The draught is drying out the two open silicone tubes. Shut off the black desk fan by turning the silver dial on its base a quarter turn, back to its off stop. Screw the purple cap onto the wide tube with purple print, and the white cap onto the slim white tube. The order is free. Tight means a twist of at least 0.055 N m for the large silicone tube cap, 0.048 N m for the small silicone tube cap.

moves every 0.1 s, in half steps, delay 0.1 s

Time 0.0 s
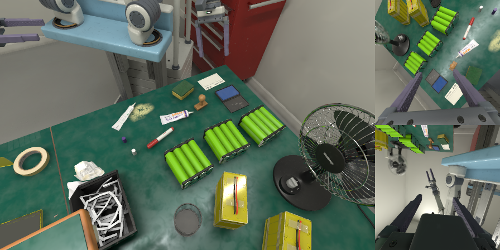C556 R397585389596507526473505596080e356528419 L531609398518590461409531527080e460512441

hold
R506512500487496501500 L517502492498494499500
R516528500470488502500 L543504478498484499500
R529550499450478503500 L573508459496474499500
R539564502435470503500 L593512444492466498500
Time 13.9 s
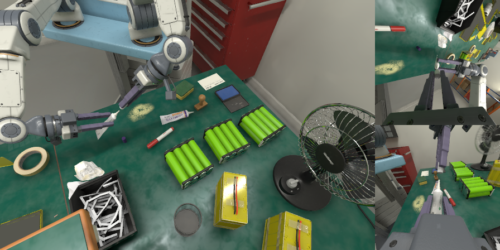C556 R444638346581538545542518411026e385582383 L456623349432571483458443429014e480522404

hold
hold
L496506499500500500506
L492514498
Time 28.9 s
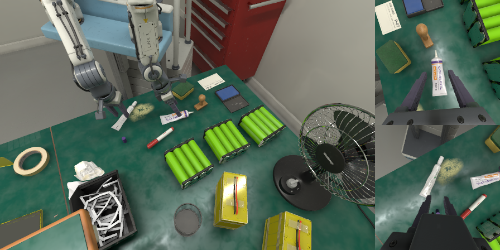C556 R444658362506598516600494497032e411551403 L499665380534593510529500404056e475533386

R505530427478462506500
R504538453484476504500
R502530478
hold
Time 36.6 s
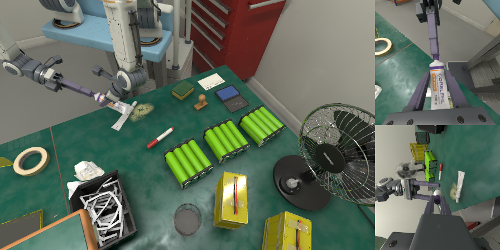C556 R417641377592536482474587542014e361546399 L427647375439574529525484595039e466532385

R504500499621546474500
R504500499621546474500
R502500501623548475500
R502500501622548477500
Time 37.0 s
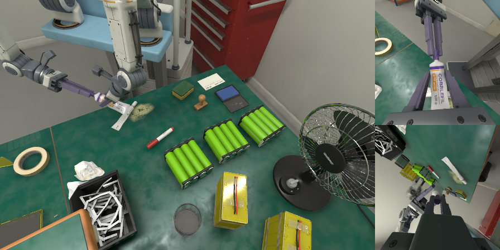C556 R417641377592535482503538592014e361546399 L427647375439574528525484595039e466532385

R502500499622548477500
R504500499622546477500
R504500499621546474500
R502500499620548476500
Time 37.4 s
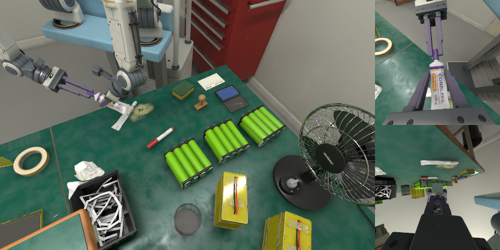C556 R417641377592536482531466589014e361546399 L427647375438574528525484595039e466532385

R502500499622548477500
R502500499622548477500
R502500499622546477500
R502500499622548477500
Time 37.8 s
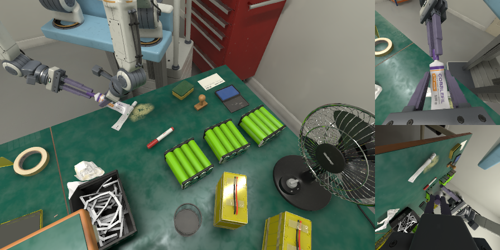C556 R417641377592536482540414533014e361546399 L427647375438574528525484596039e466532385

R502502501622548477500
R502502501620548476500
R502502501620546476500
R502502499622546477500 L498498501
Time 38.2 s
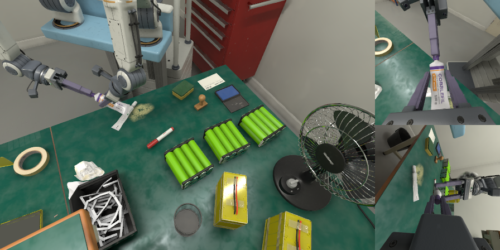C556 R417641377592535482525413458014e361546399 L427647375439574528525484596039e466532385

R502500499622546477500
R502500501616544477500
R504500501583532485500
R504502501544516491510
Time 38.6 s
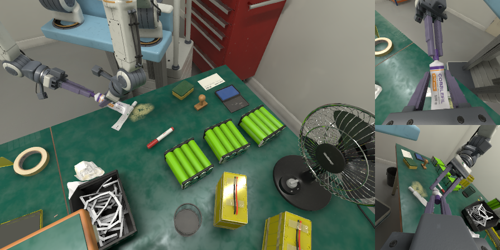C556 R417641377592535482496462408014e361546399 L427647375439574528525484596039e466532385

R502502501515506498509
hold
hold
R500498500
